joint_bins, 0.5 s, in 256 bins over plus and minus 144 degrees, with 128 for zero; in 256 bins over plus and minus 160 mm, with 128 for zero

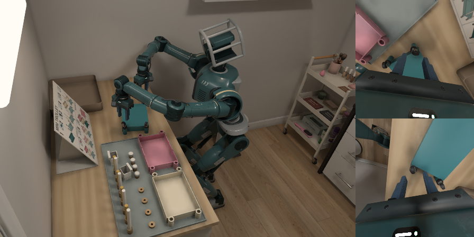R joints 109 34 -95 101 -74 92 -62, 444 -118 122, 1 0 -100, 78 62 1, 42. L joints 101 18 -89 61 -83 98 90, 575 112 124, 1 -1 -100, 72 -70 1, 42. Torso joints 250. Base. Camera 592 1320 1049, -20 -76 -61, -98 21 7

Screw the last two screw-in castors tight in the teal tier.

126 128 128 129 126 127 120 97 129 128 126 128 129 127 172 96 128 128 128 128
